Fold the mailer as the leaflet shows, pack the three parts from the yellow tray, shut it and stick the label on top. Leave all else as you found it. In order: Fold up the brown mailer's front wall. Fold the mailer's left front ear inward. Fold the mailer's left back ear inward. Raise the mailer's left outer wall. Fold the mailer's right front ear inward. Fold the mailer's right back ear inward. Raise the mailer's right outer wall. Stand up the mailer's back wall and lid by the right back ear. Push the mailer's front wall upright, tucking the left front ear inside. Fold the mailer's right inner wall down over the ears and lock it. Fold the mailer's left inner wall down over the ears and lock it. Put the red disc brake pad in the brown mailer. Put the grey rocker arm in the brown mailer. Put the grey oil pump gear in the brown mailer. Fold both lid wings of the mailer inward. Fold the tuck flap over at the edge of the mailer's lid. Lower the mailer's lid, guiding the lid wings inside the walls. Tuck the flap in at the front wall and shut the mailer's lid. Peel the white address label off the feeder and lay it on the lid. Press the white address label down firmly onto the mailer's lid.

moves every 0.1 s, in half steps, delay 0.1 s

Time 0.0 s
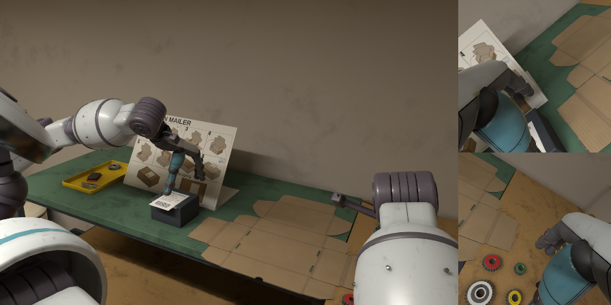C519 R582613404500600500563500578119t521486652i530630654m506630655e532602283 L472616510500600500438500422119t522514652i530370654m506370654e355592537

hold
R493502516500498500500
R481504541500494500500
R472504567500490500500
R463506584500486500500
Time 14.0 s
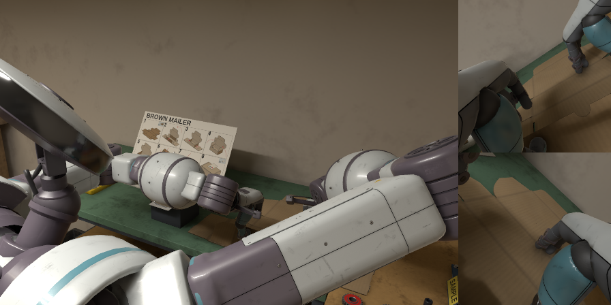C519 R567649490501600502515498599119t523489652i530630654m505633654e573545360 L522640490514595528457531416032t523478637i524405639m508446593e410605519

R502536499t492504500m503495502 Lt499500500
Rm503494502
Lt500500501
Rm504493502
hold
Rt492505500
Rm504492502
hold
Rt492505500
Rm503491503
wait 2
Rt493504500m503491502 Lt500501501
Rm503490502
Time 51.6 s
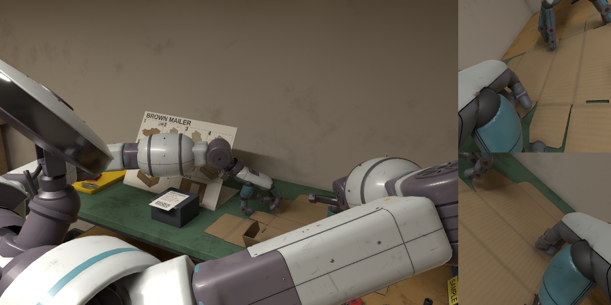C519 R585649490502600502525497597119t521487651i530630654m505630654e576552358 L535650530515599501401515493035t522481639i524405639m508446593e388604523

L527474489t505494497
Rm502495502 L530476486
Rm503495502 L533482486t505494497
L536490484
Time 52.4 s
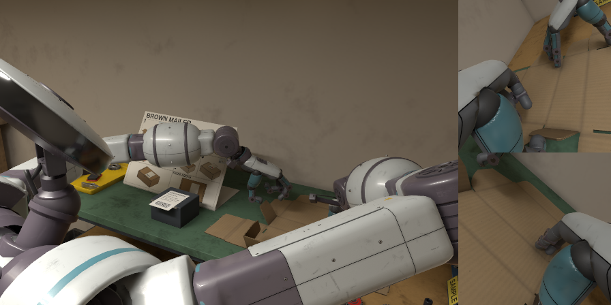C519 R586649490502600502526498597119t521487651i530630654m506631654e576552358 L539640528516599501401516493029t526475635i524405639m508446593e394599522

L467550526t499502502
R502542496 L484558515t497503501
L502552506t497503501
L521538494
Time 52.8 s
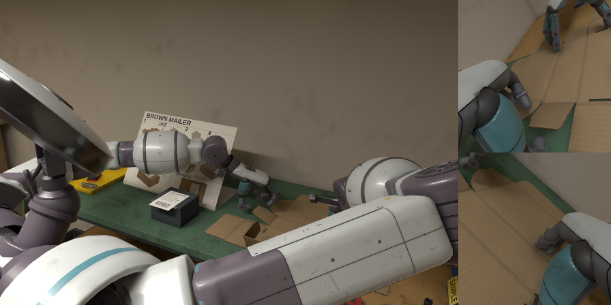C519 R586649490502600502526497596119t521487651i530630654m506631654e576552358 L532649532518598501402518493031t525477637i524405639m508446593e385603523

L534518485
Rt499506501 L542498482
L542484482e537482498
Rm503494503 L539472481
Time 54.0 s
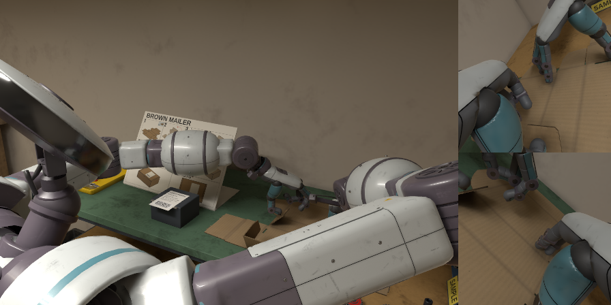C519 R586649490502600503526497596119t521487651i530630654m506630655e576552358 L557644517517598501402517493033t523479637i524405639m508446593e408600520

Rt499506501 L525532493
Rm502494502 L517530496
L514528499
L510520500
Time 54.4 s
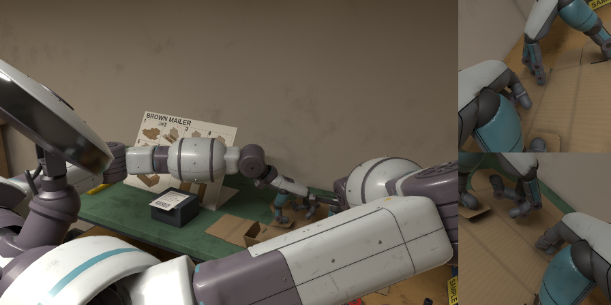C519 R586649490502600502526497596119t521487651i530630654m506631654e576552358 L561649514517598501402518493032t524478637i524405639m508446593e413603518

Rt500506501
hold
Lt501501501
hold
Rm503493502
Lt502501501
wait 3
Lt502502501
Rm503493503
hold
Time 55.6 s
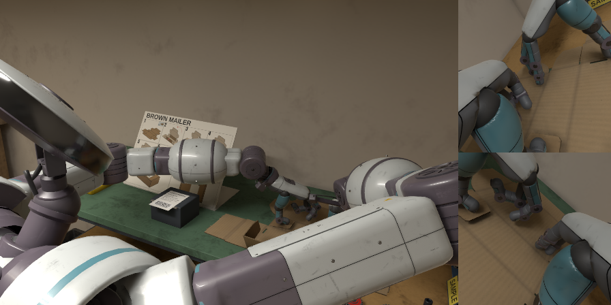C519 R586649490502600502526497597119t521487651i530630654m506631654e576552358 L562650514518598501402518493032t523478637i524405639m508446593e414604518

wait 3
Lt502502502
Rt500506502m503493502
hold
Rm503493501
Rt501506501
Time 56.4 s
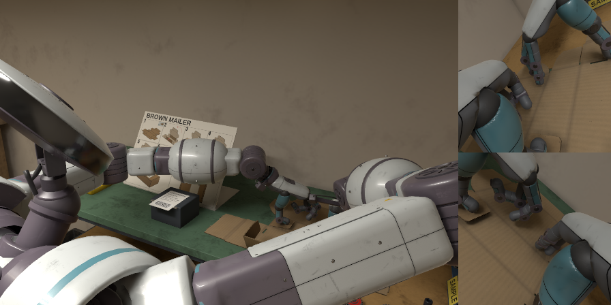C519 R586649490502600503526497597119t521486651i530630654m506630655e576552358 L562650514518598501402518493032t524478637i524405639m508446593e414604518

Lt502503501
hold
Rm502493502
hold
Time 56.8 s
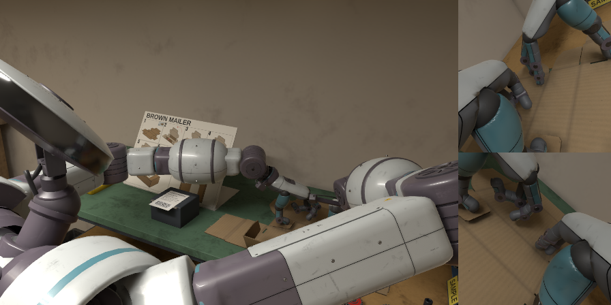C519 R586649490502600502526497597119t521487651i530630654m506631654e576552358 L562650514517598501402518493032t524478637i524405639m508446593e414604518

hold
hold
Lt502503500
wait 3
Lt501502501
hold
hold
Rm503492503
Lt501502502
hold
hold
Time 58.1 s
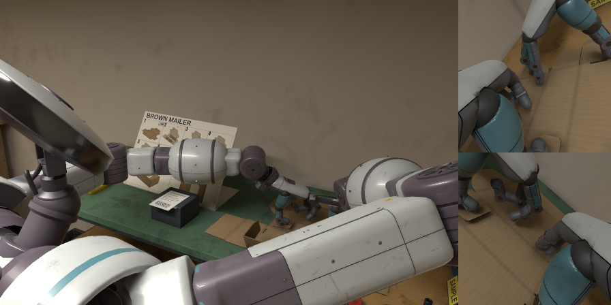C519 R586649490502600503526497597119t522487651i530630654m506630655e576552358 L562650514518598501402518493033t524479637i524405639m508446593e414604518

Lt500502501
hold
hold
Rm503492502
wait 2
Lt500502501
Rm502492501
hold
L505498506
L503472507t499502500
L496444511t499501500e494464505
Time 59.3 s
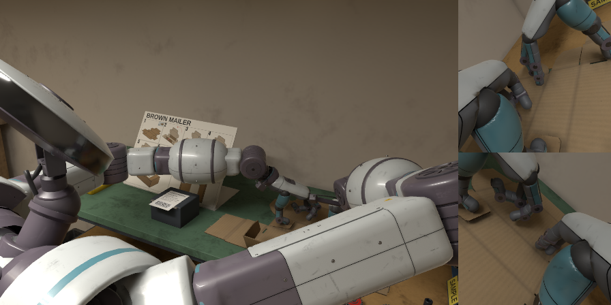C519 R586649490502600502526497597119t522486651i530630654m506630654e576552358 L562649514517598501402517493034t523479638i524405639m508446593e414604518

L484428515t500499500
L477424519t501499500
L472426520t501499499
Rm503492503 L473444514e471466508
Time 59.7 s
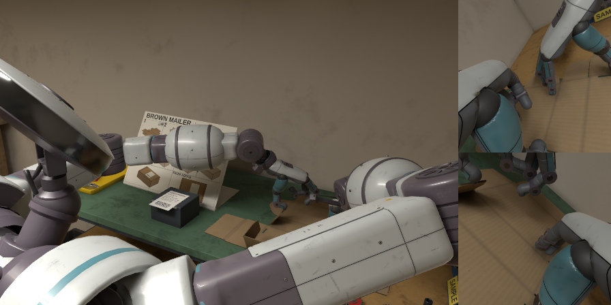C519 R586649490502600502526497597119t522486650i530630654m506630654e576552358 L560637516518598502402518493034t523480638i524405639m508446593e411596519

L471466508e468474508
L457498504500500503500
L439518501
L414538502
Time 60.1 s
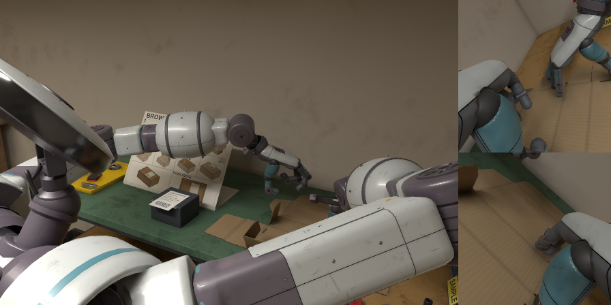C519 R586649490502600503526497597119t522487651i530630654m506630655e576552358 L551626517518598502402518493033t524479637i524405639m508446593e404591521

L394546503
L383550502e383518507
L379552500498500504500e378514501
Rt500506502m502493502 L383550499e385516495
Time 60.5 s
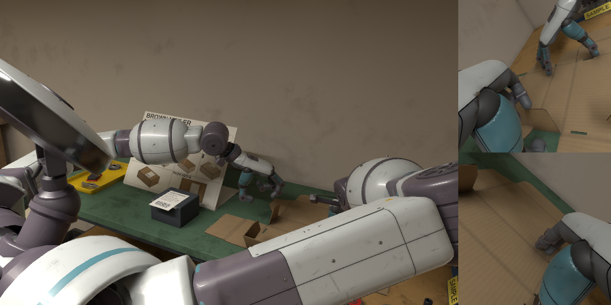C519 R586649490502600503526497597119t522486651i530630654m506630655e576552358 L529633517518598502402518492033t524479637i524405639m508446593e382596523

L391550498e389518490
L409546502e405512487
R499540496 L432544501
L460548501
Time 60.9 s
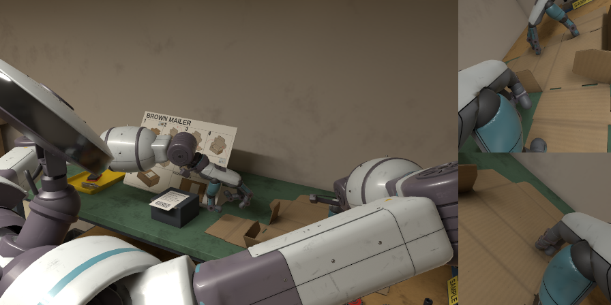C519 R586649491502600503526497597119t521486651i530630654m506630655e576552358 L505642516517599502402517492033t524479637i524405639m508446593e358599522

L485554504
L500544503
L504524505
hold
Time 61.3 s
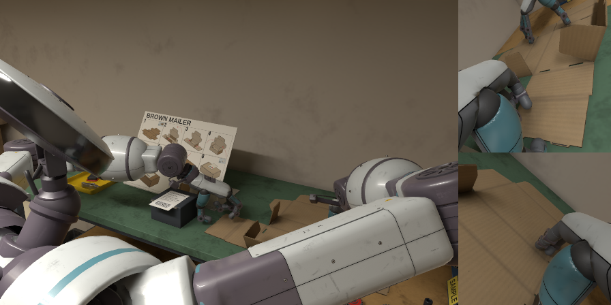C519 R586649490502600503526497597119t522486651i530630654m506630655e576552358 L500651515516599502402516492033t524479637i524405639m508446593e352603520

hold
Rm502494502
Rt500505501
hold
L503502503
Rt500504500
hold
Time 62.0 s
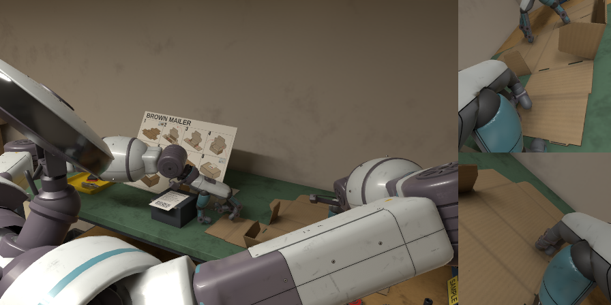C519 R586649490502600503526497597119t522487651i530630654m506630655e576552358 L500652515516599502402516492033t524479637i524405639m508446593e352603520

Rt500505501 L504506505
Rt500504501
hold
Rm502494501
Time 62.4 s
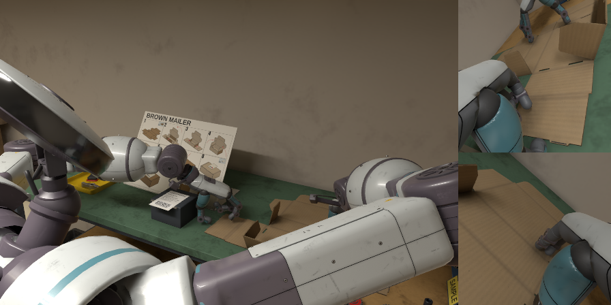C519 R586649490502600503526497597119t522486651i530630654m506630655e576552358 L499651516516599502402516492033t524479637i524405639m508446593e352603520

hold
hold
R499540496
Rm503495502
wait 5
Rm502494503
hold
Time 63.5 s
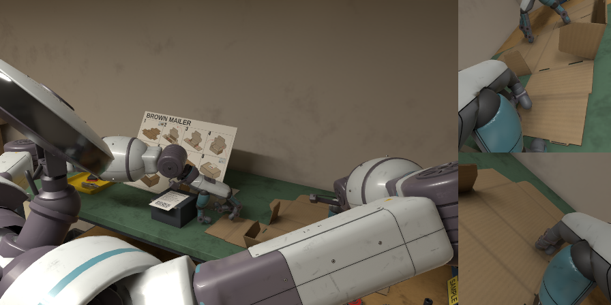C519 R586649490502600502526497597119t522487651i530630654m506630654e576552358 L499651516516599502402516492033t524479637i524405639m508446593e352603520

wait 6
Rm502495501
hold
hold
hold
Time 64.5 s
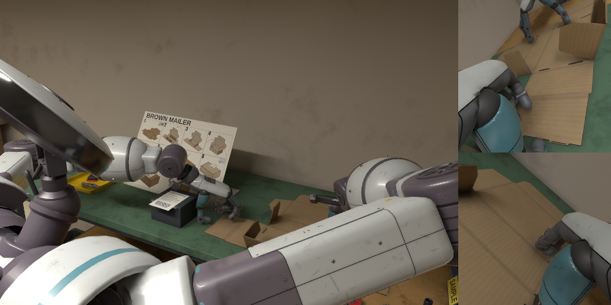C519 R586649490502600502526497597119t522487651i530630654m506630654e576552358 L499651516516599502402516492033t524479637i524405639m508446593e352603520

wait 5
Rm502495502
hold
hold
Rt501505501
L504506502
L503512500
L503516500
L503516503
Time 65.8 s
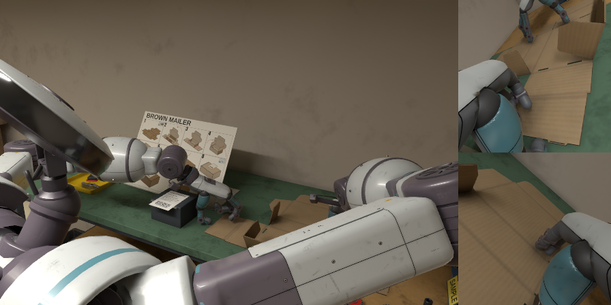C519 R586649490502600502526497597119t522487651i530630654m506631654e576552358 L499652515516599502402516492033t524479637i524405639m508446593e352603520

L504514505
Lt500500501
L505510503
Lt500501502
Rm502494502
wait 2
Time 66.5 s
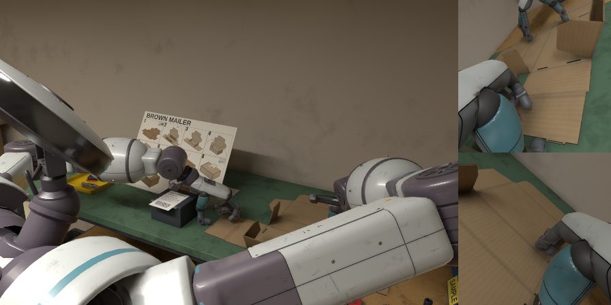C519 R586649490502600502526497597119t522487651i530630654m506631654e576552358 L499653515516599502402516492033t523478637i524405639m508446593e352604520

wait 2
Lt500501502
Rm503493502
hold
L508512504
L513510500
L519510495t501501501
L522510492
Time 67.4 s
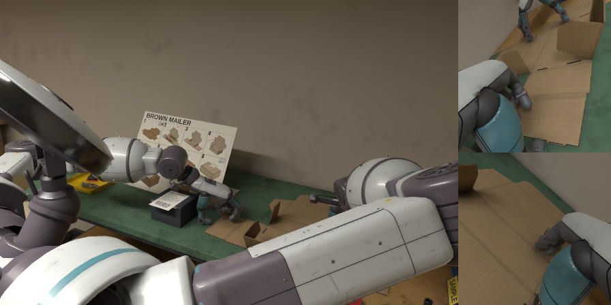C519 R586649490502600502526497597119t522487651i530630654m506631654e576552358 L500652515516599502402516492033t523479638i524405639m508446593e353604520

L519510495
L516512497
L513508497t504497499
L512500498t505496499
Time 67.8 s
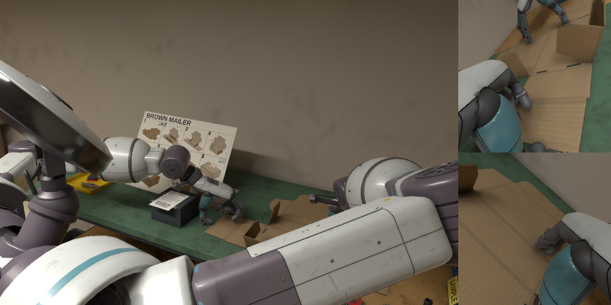C519 R585649490502600502526497597119t521487651i530630654m506631654e576552358 L502652514515599502401515493036t521482639i524405639m508446593e355604521

L513488497t506495498
L517474496t505494497
Rt502505501 L522468492t505493496
L528468490t504492496e522480505
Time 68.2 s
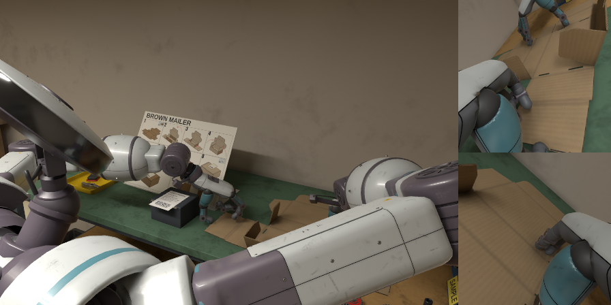C519 R586649490502600502526497597119t520487651i530630654m506630654e576552358 L502649514515599502401515493037t523483640i524405639m508446593e355603521

Rt505504501 L528470490t501496498
Rm502493502 L525470490t498501501
L525476490t497503501
Rt504504501m501493502 L527480491
